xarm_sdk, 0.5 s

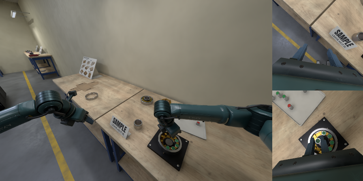R 424 -195 87, 16 -42 -89, -93 -36 0, 19. L 454 257 148, 43 -9 -90, -18 -98 1, 68. Base. Head -1 29. Camera 120 -2 514, 87 -2 -49, -2 -100 0
right.set_servo_cartesian([424.1, -194.6, 87.4, -179.9, -26.5, -68.8])
right.set_gripper_position(147)
left.set_servo_cartesian([454.5, 257.4, 148.4, 179.6, -26.0, -10.4])
left.set_gripper_position(527)
base.move(0.0, 0.0, 0.0)
head.move(-1.1, 29.4)

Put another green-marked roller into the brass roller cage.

right.set_servo_cartesian([395.3, -150.5, 78.6, -180.3, -26.3, -70.2])
right.set_gripper_position(116)
left.set_servo_cartesian([454.5, 257.4, 148.6, 179.5, -26.0, -10.4])
